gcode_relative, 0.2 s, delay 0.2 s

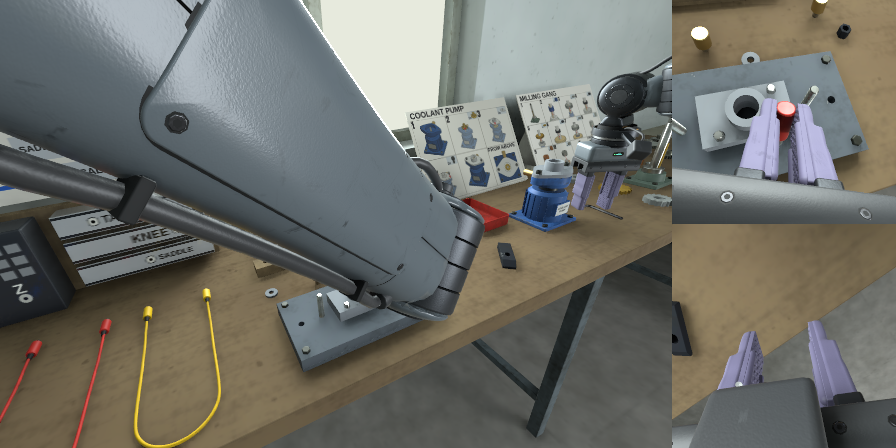R 202 -289 120, 0 1 -100, -48 -88 -1, 40. L 230 208 111, 69 -29 -66, -38 -92 0, 14. Base. Camera -128 426 414, 82 -34 -46, -42 -91 -7

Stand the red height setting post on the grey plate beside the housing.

T2 G91 G1 X-7.1 Y-13.4 Z-15.2 A-2.5 B-6.3 C0.1 S0.0
